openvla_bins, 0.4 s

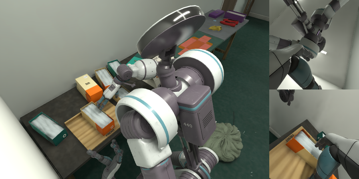R -181 86 1277, -23 58 78, -68 48 -56, 119, tips 22 -16 151, 30 134 152, 6 134 153. L -153 278 855, -51 -78 -37, -85 39 34, 119, tips 21 14 152, 30 -130 154, 6 -130 154. Base. Camera 1100, 0 -72 -70

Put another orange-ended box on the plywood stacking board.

192 99 178 134 136 132 255 127 128 128 128 127 128 128 127 128 128 128 128 128 128 128 255 128 128 128 128 128 128 128 128 128 128 128 128
